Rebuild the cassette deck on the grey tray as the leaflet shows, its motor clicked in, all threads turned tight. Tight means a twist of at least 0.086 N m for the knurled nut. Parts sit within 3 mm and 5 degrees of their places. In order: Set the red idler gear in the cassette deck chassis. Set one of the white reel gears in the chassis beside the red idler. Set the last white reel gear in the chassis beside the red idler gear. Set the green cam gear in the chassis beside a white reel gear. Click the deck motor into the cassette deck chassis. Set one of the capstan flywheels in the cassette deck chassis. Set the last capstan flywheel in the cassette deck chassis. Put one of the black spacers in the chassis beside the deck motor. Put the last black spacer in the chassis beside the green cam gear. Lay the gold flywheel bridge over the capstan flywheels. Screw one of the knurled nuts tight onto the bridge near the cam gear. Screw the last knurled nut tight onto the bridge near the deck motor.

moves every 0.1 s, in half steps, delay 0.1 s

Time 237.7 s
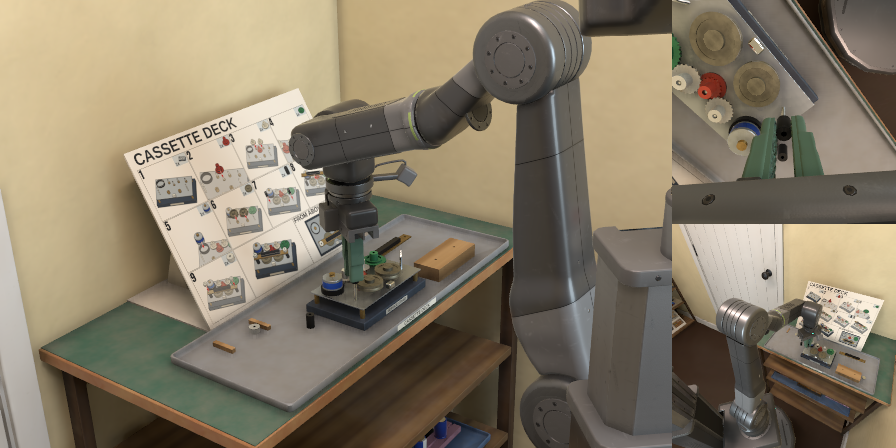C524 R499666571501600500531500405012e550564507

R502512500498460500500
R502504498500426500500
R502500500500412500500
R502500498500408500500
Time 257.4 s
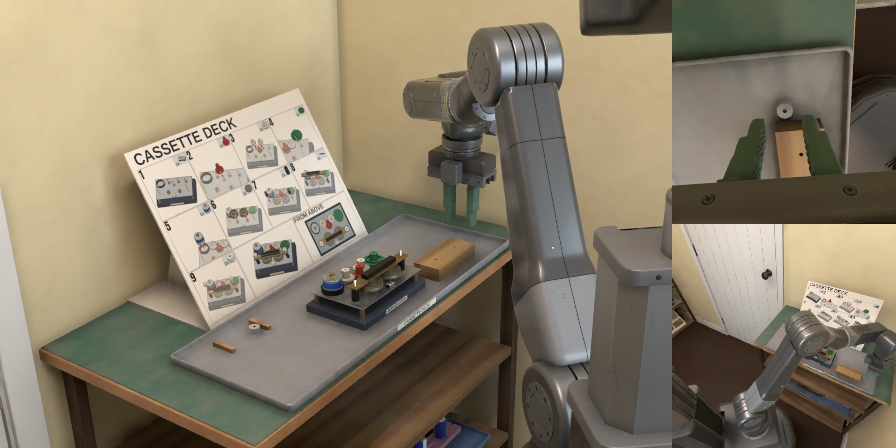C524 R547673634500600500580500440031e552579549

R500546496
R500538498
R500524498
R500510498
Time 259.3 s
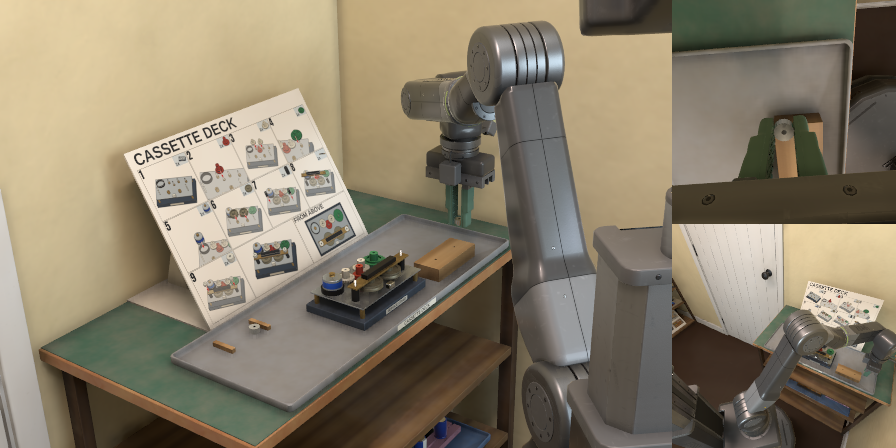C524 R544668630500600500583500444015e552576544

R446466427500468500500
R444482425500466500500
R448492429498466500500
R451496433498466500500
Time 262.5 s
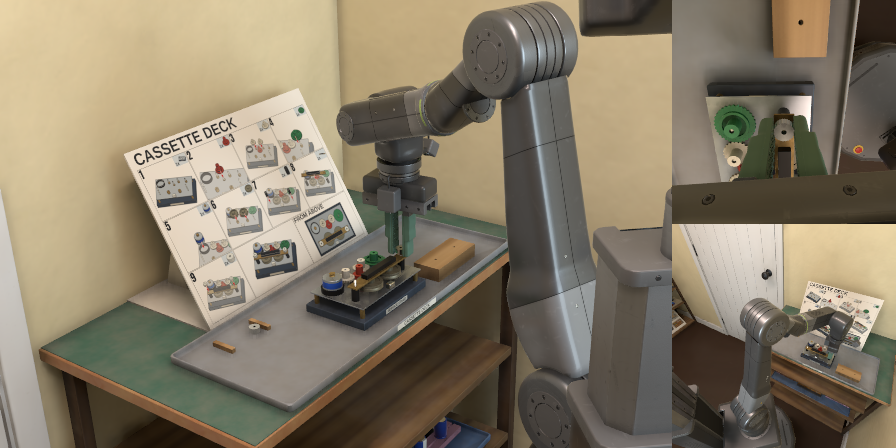C524 R518667596500600500572500431015e549567519

R502500500502606500500
R502500498500604500500
R502500498500604500500
R502500498502606500500
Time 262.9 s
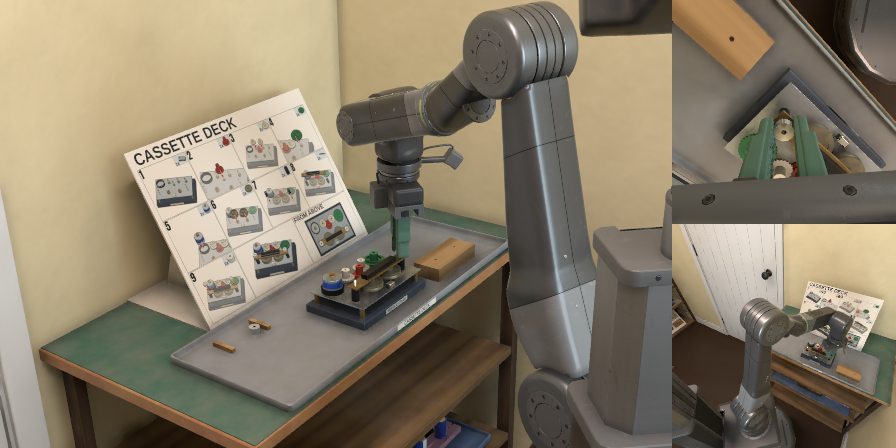C524 R518667596500600500502500400015e549567520

R502500498502606500500
R502500498500606500500
R502500498500604500500
R502500498500604500500
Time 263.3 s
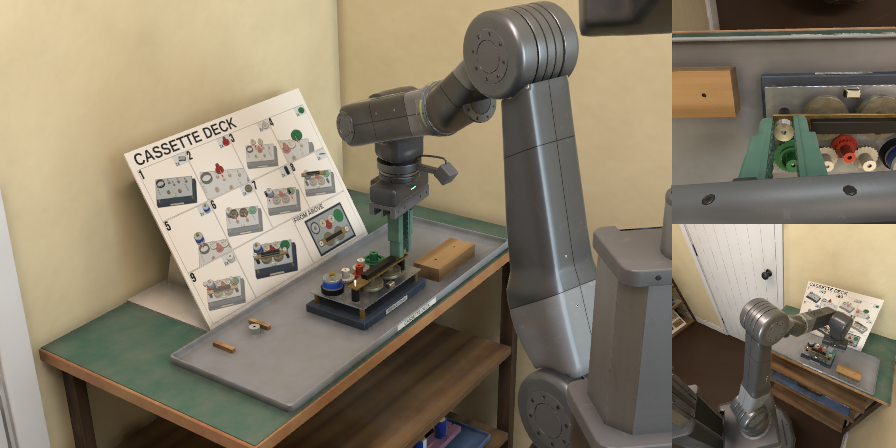C524 R518667596500600500430500428015e549567519

R502500498500606500500
R502500498502606500500
R502500498502606500500
R500500498500604500500
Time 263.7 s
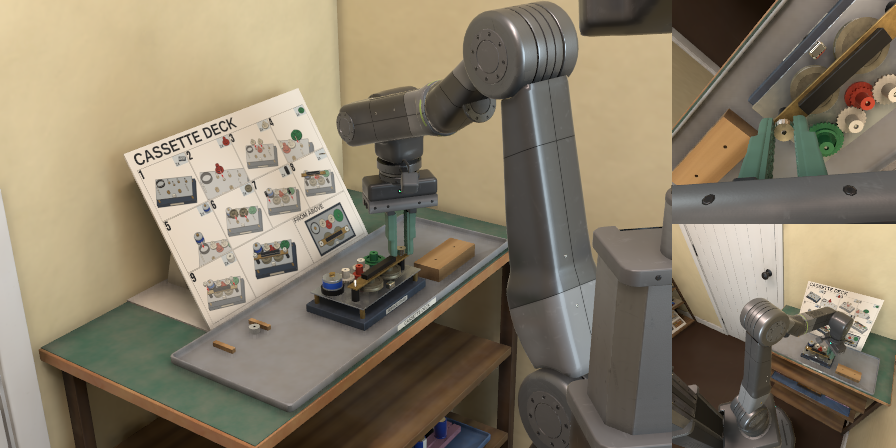C524 R518667596501600501400501499015e549567519

R500500498500604500500
R500500498500606502500
R500500498500606502500
R500500498500604500500
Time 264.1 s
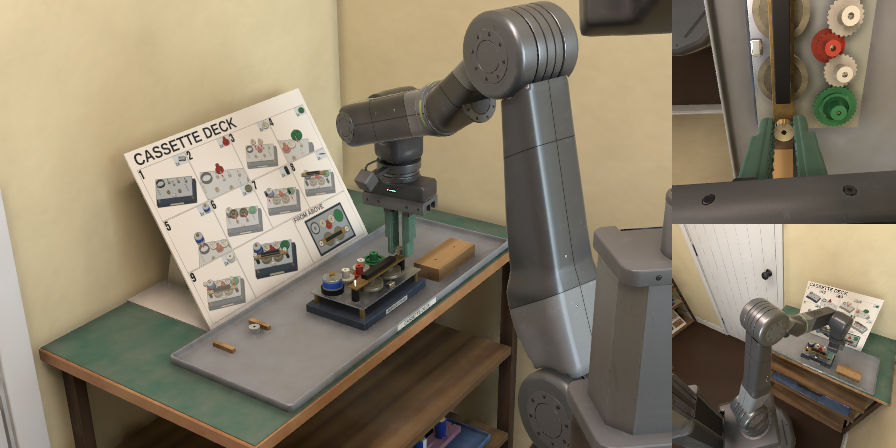C524 R518667596500600500429500570015e549567520

R500500498502604500500
R500500498502606500500
R500500498500606500500
R500500500500606500500
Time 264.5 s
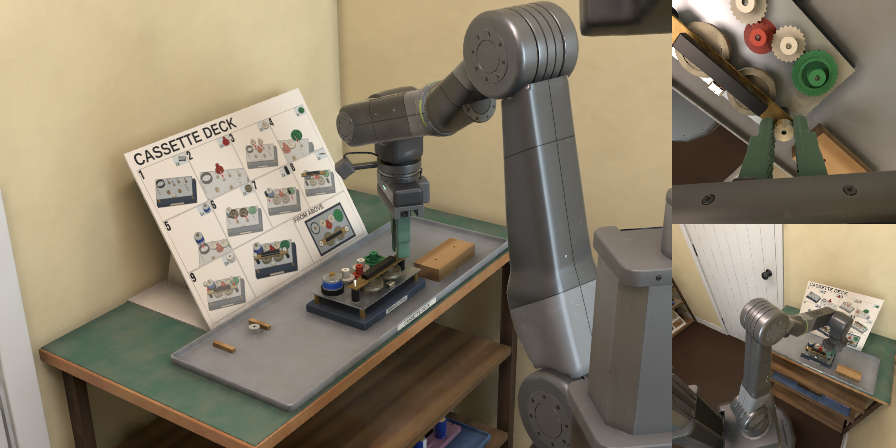C524 R518667596501600500500500600015e549567520

R500500500502604500500
R500500500502598500500
R500500500502562500500
hold
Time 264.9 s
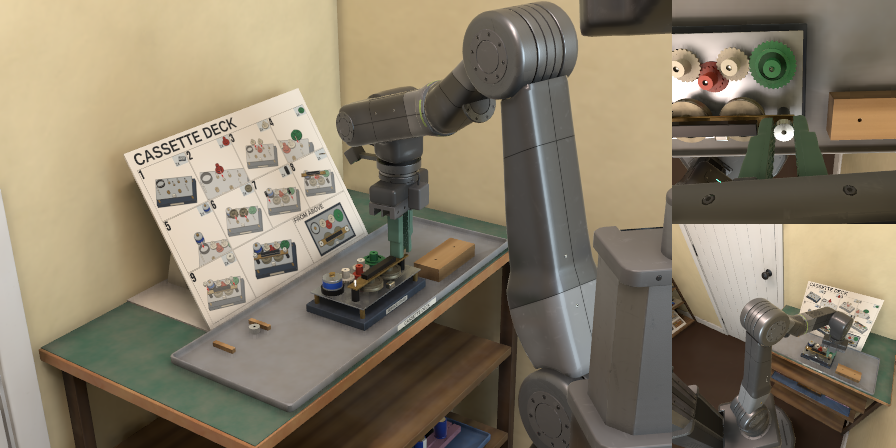C524 R518667596501600500566500575015e549567520

hold
R500500500500500500500
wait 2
R500500500500500500510
R500500500502500500505
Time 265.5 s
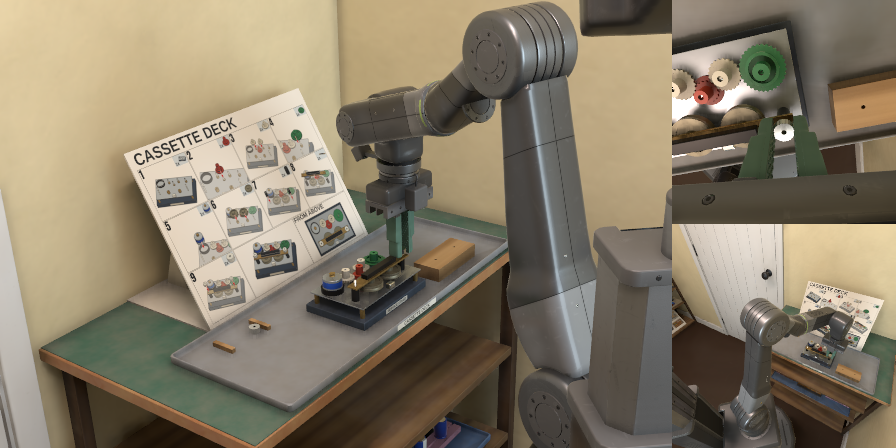C524 R518667596501600500569500572015e549567520

hold
hold
hold
hold
R502498498500492500500
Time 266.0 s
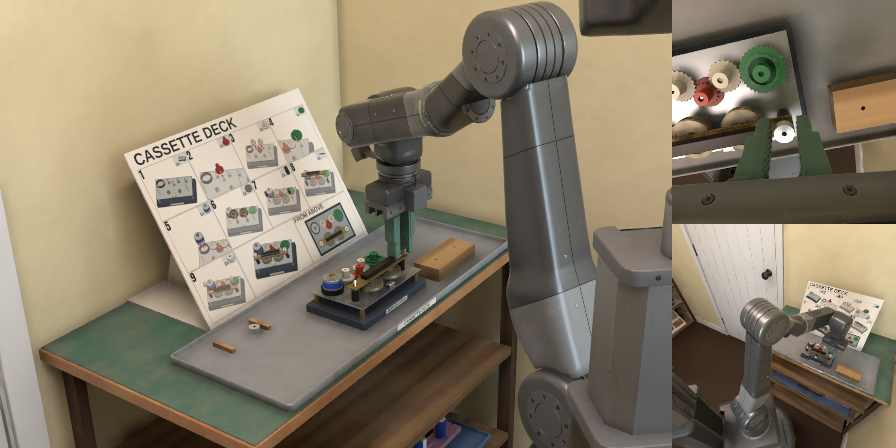C524 R518668596501600501569499572020e549567520

R502498498498456500500
R502498498498418500500
R500500500500400500500
R500498498500396502500
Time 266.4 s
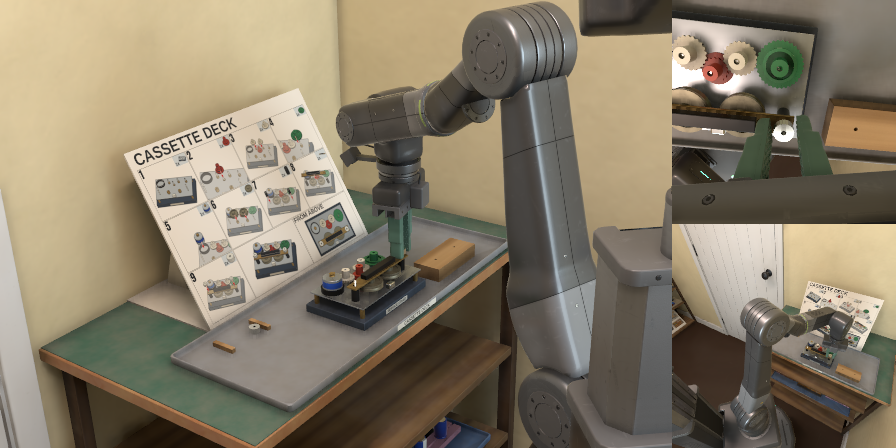C524 R518668596501600500525500597020e549567520

R502498498500394500500
R502498500500394500500
R500500498500396500500
R502500498500396500500
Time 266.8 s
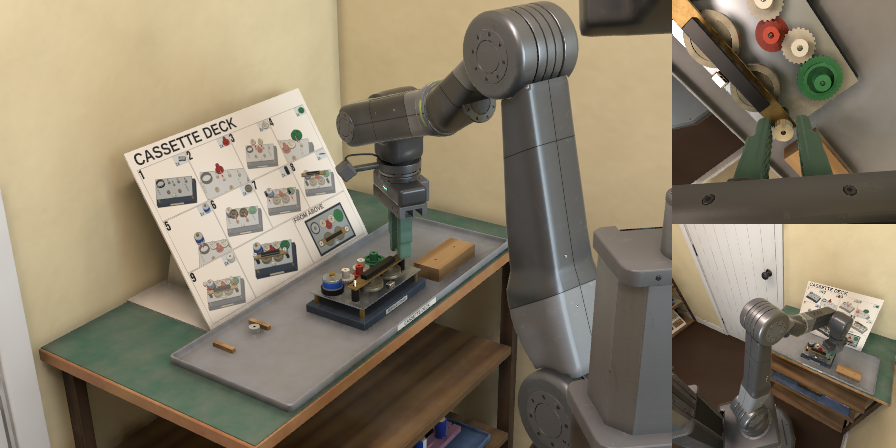C524 R518667596500600500449500586020e549567519

R502498498500396500500
R502498500498396500500
R500498500498396500500
R500498498500394500500
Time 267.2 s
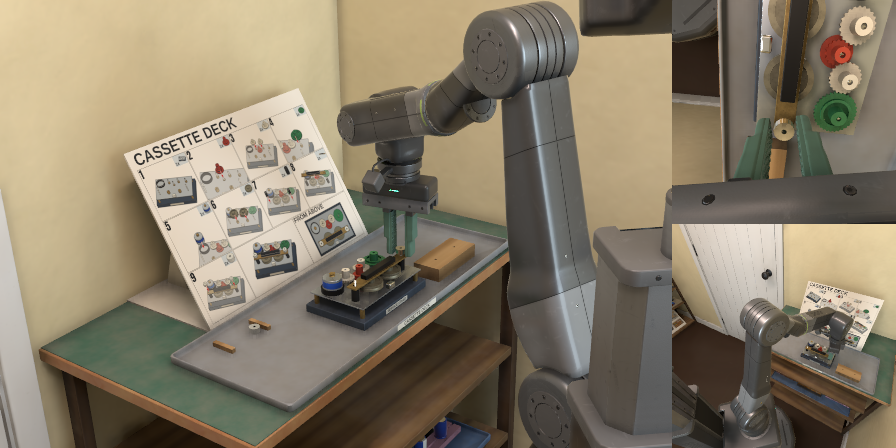C524 R518667596500600500403500525020e549567520

R502498498500394500500
R502498498500396500500
R500500498500396500500
R500500498500396500500
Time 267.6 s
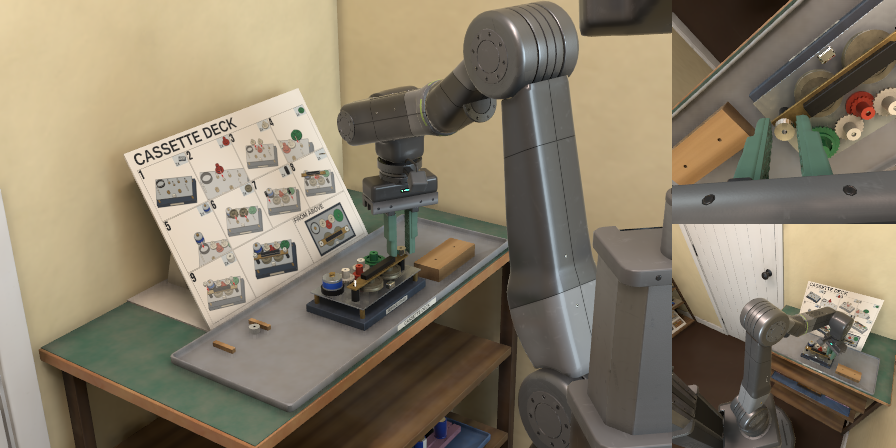C524 R518667596500600500414500449020e549567519

R502498500500396500500
R502498500500396500500
R502498498500396500500
R500500498500394500500
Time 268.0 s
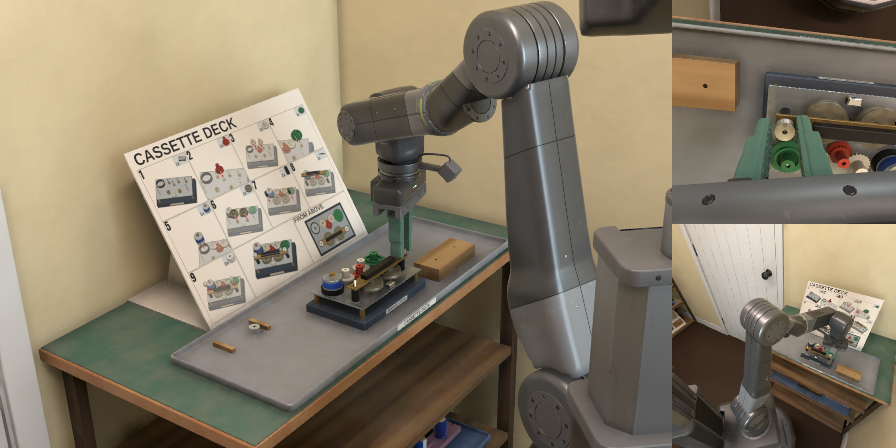C524 R518667596500600500475500403020e549567519

R500500498500394500500
R500498498500396500500
R502498498500396500500
R502498500500396500500
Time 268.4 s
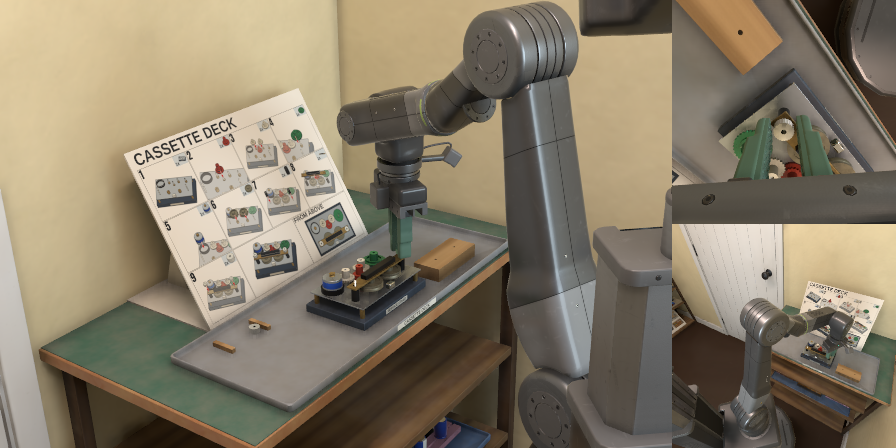C524 R518667596500600500551500414020e549567519

R502500500500396500500
R500500498500396500500
R500498498500394500500
R502498498500402500500
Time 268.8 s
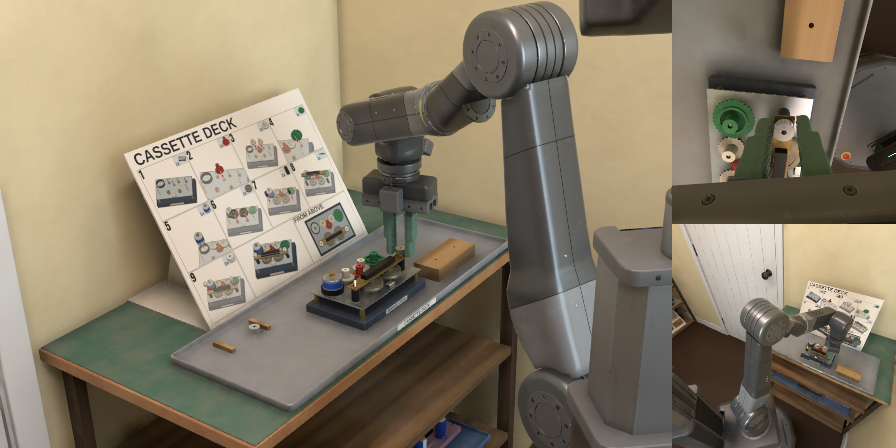C524 R518667596501600500597499475020e549567520

R502498500500440500500
R502498500500478500500
hold
R500500498500500500488
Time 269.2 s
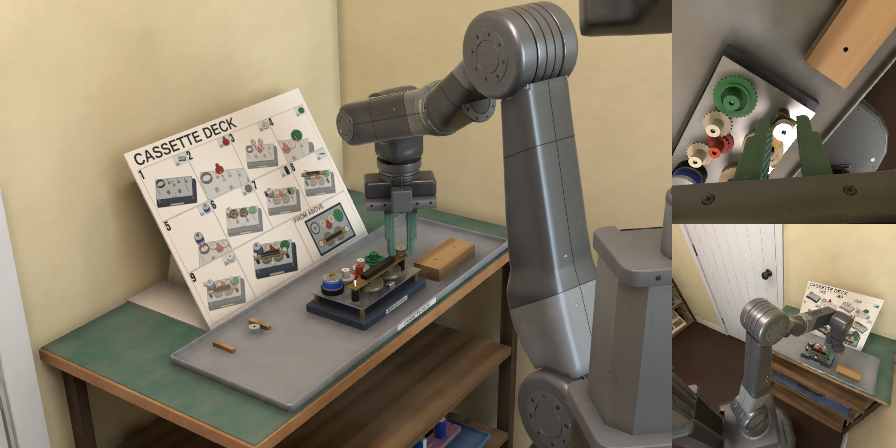C524 R518667596501600500600499503020e549567520

hold
hold
hold
R502498498502508502500
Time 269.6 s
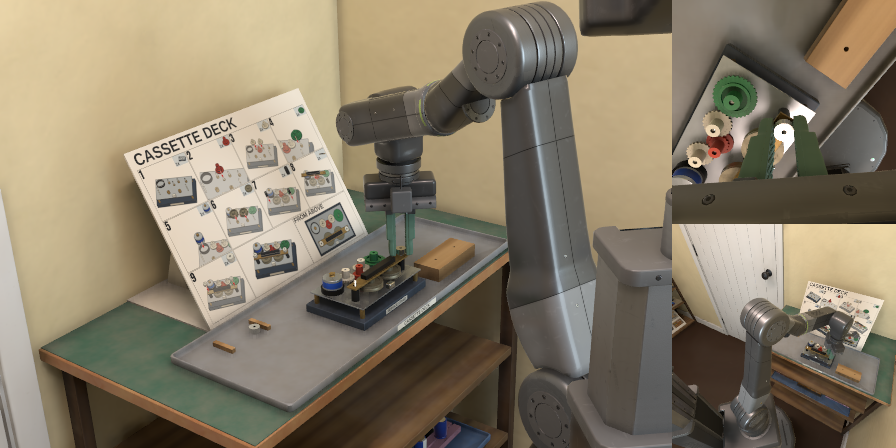C524 R518667596501600500600499503015e549567520

R502498498502544502500
R502498498500582500500
R502498498500602500500
R502498498500604500500
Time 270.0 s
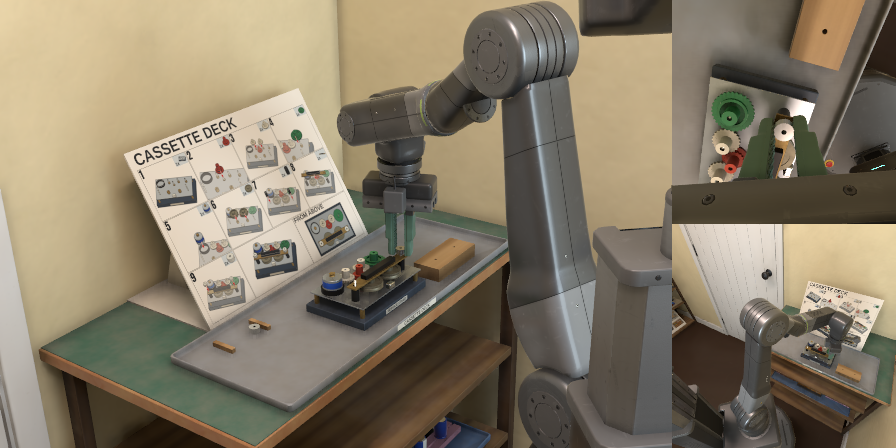C524 R518667596500600500588500453015e549567519

R502498498500604500500
R502498498500604500500
R500498498500606500500
R500498498500606500500
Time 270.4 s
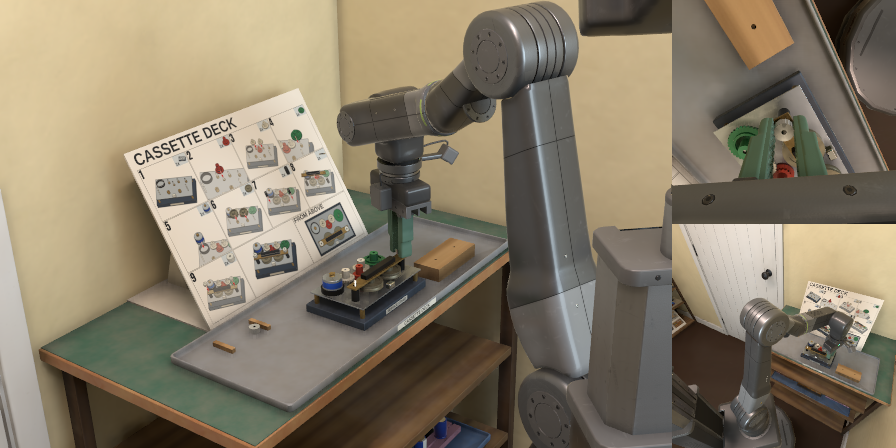C524 R518667596500600500529500404015e549567519

R502498498500604500500
R502498500502604500500
R502498500502604500500
R502498498502604500500
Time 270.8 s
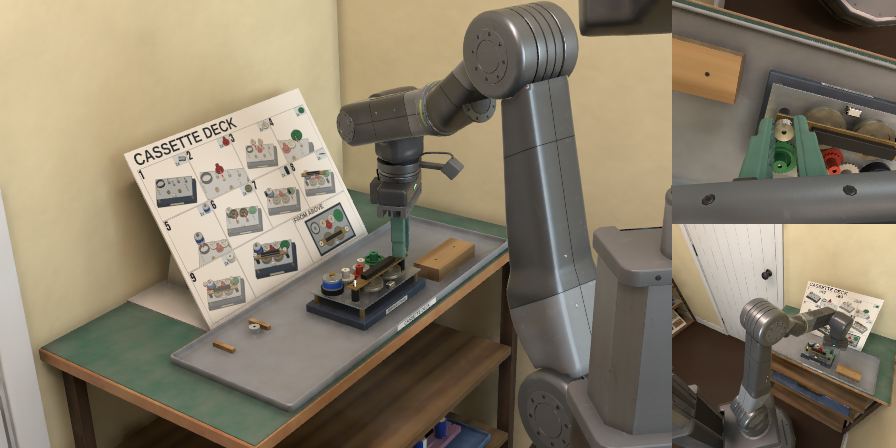C524 R518667596500600500453500412015e549567519

R502498498500604500500
R502498498500606500500
R502498500500606500500
R502498500500604500500
